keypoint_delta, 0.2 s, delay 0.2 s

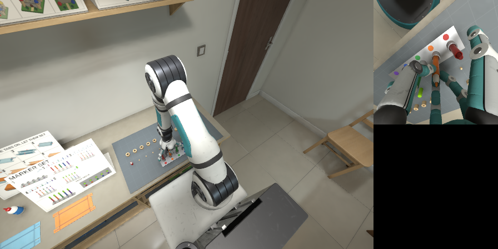R -119 884 444, 0 100 0, -55 0 84, 9, tips 0 -12 145, 90 -29 145, 8 10 145, -8 11 145, -96 -31 142. Base. Camera 1000, 0 80 60, 100 0 0

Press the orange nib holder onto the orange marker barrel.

R501517499494499507504499492t500522484i500500500m488484488r512483487l500500500 B500500500
